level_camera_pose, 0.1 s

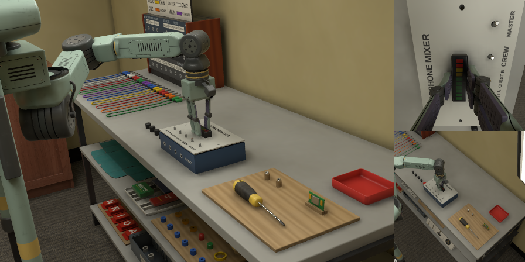R -26 492 1385, 0 100 0, -89 0 -45, 24. Base. Camera 576, -3 34 94, 100 8 0
R494623596500600500411500455024 B500500500

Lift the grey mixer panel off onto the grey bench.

R494620596500600500411500455013
